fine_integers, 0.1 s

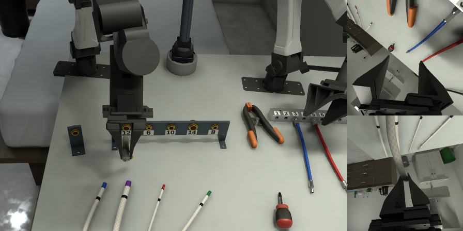R 527 -110 182, 64 7 -77, -13 99 -2, 13. L 308 336 112, 62 -30 -72, -18 84 -51, 75. Camera 934 -47 692, -71 3 -70, -4 100 8
52733,-10973,18196,-1641,24433,326,1328,30845,33579,11232,-4608,24202,-5950,7500

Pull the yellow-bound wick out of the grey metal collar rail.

52668,-10831,18203,-1798,24423,315,328,30846,33577,11231,-4607,24203,-5950,7500
